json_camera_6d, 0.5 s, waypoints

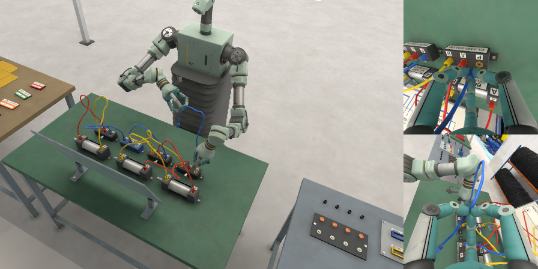R -93 -125 1381, 61 76 -22, -74 45 -50, 2, tips 0 -12 132, 7 5 132, -5 4 132. L -26 150 1446, -43 64 64, 90 28 32, 10, tips 0 12 145, 12 -6 146, -12 -6 146. Base. Camera 1234, 6 -70 -71
{"right": {"position": [-0.093, -0.125, 1.381], "rotation": [0.280, -0.465, -0.840, -0.745, 0.447, -0.496], "gripper": 0.002, "thumb": [0.000, -0.012, 0.132], "index": [0.007, 0.005, 0.132], "middle": [-0.005, 0.004, 0.132]}, "left": {"position": [-0.026, 0.150, 1.446], "rotation": [-0.024, -0.714, 0.699, 0.903, 0.284, 0.322], "gripper": 0.010, "thumb": [0.000, 0.012, 0.145], "index": [0.012, -0.006, 0.146], "middle": [-0.012, -0.006, 0.146]}, "base": [0.000, 0.000, 0.000]}

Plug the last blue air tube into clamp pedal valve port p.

{"right": {"position": [-0.093, -0.126, 1.381], "rotation": [0.277, -0.469, -0.838, -0.746, 0.445, -0.496], "gripper": 0.000, "thumb": [0.000, -0.008, 0.130], "index": [0.002, 0.001, 0.129], "middle": [-0.002, 0.001, 0.129]}, "left": {"position": [-0.028, 0.156, 1.440], "rotation": [-0.054, -0.705, 0.707, 0.911, 0.254, 0.323], "gripper": 0.023, "thumb": [0.000, -0.011, 0.129], "index": [-0.021, 0.010, 0.119], "middle": [0.021, 0.011, 0.119]}, "base": [0.000, -0.001, 0.000]}
